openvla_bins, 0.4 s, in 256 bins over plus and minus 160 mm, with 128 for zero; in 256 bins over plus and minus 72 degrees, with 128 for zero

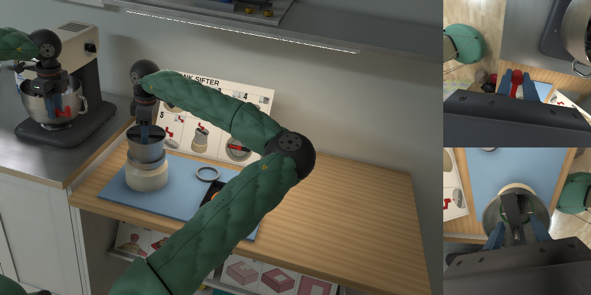R -239 -37 1260, -9 83 55, 5 56 -83, 54. L -502 -106 1201, -9 83 55, 28 -51 81, 23. Camera 872, 9 -83 -55

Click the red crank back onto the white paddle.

128 128 128 128 128 128 0 128 128 128 128 128 128 0
